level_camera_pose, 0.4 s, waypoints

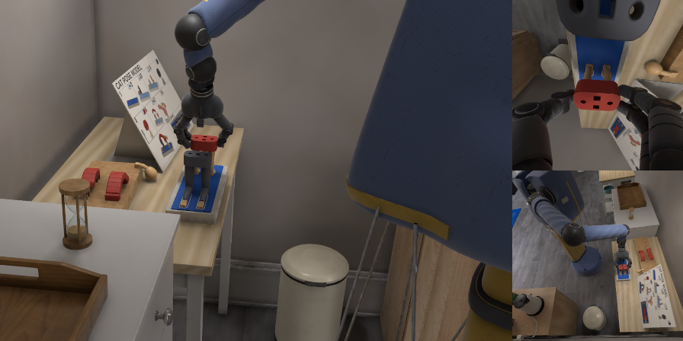R -106 659 1642, 2 91 42, -100 0 5, 68, tips 0 -48 176, 15 44 178, -15 43 178. Base. Camera 801, 3 41 91, 100 -6 0
R474665660502591542400500505068t500500500i500500500m500500500 B500500500

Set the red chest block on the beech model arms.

R474665660502591542400500505080t500493500i500508500m500508500
